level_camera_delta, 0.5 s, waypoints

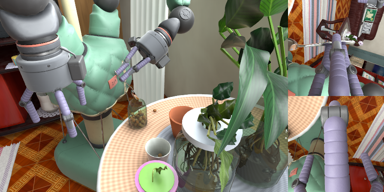R -174 259 308, 0 100 0, -43 0 -90, 102. L -69 248 478, -72 47 -51, -8 -78 -62, 14. Camera 451, -2 55 83, 100 3 0

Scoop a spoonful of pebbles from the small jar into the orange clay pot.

R500500500500500500501 L499504503500501501486
